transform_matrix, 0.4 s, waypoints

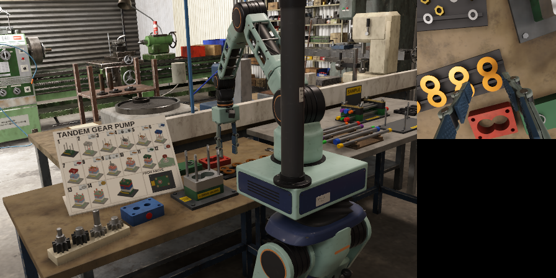R 546 -142 106, -1 0 -100, 8 100 0, 56. Base. Camera -723 800 608, 80 -54 -27, -57 -82 -5
matrix: -0.997 0.082 -0.009 0.546 0.082 0.997 -0.004 -0.142 0.009 -0.005 -1.000 0.106; gripper: 0.056
base: 0.000 0.000 0.000

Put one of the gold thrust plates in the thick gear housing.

matrix: -0.999 0.039 0.003 0.555 0.039 0.999 0.000 -0.138 -0.003 0.000 -1.000 0.072
